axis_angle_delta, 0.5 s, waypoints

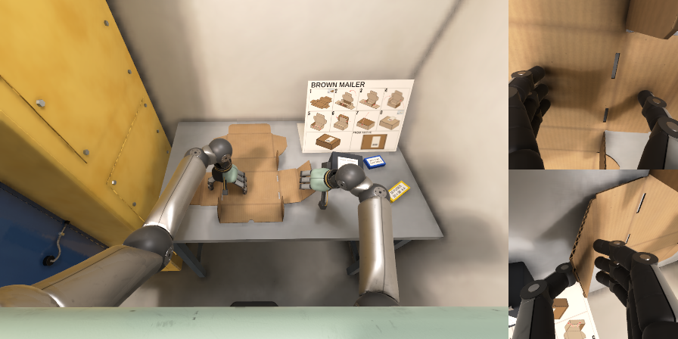R 584 -200 919, 47 29 -83, -6 95 30, 12, tips 0 -20 145, 23 9 146, 0 9 146, -23 9 146. L 593 102 870, 5 -1 -100, -2 100 -1, 113, tips 0 66 145, 23 -65 146, 0 -64 147, -23 -64 147. Base. Head 0 54. Camera 121 -2 1643, 58 0 -81, 0 -100 0

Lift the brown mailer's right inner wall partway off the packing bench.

right position: 0.1 4.0 0.4; rotation: -0.95 -0.22 -0.24 19.5; gripper: 0.0; thumb: 0.0 1.8 -0.8; index: 0.0 -1.0 -0.4; middle: 0.0 -1.0 -0.4; ring: 0.0 -1.0 -0.4
left position: -0.2 0.0 -1.5; rotation: 0.37 -0.83 0.42 0.6; gripper: 9.8; thumb: 0.0 -1.0 0.2; index: 0.0 1.0 0.3; middle: 0.0 0.0 0.0; ring: 0.0 0.0 0.0
base: 0.0 0.0 0.0
head: -0.1 0.0
